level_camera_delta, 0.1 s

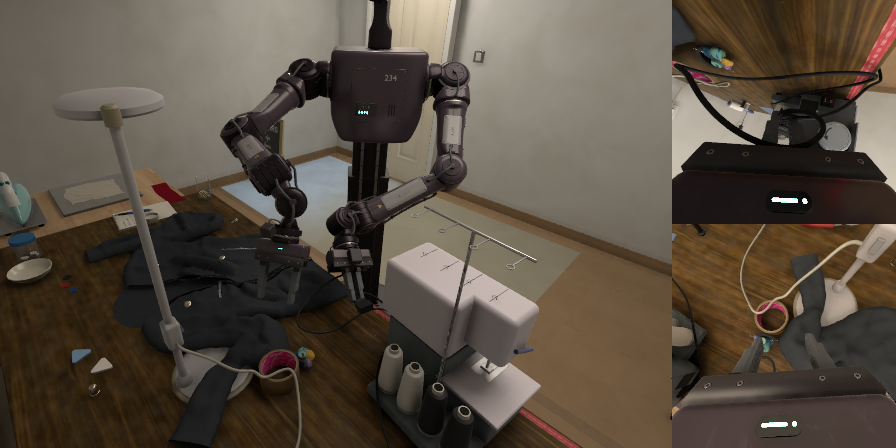R -122 551 640, -14 86 -49, -96 0 27, 60. L 62 620 718, 18 57 -80, 91 20 35, 12. Camera 724, 1 50 87, 100 -2 0

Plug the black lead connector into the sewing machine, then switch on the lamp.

R442495478491528504500 L500500500500500500488
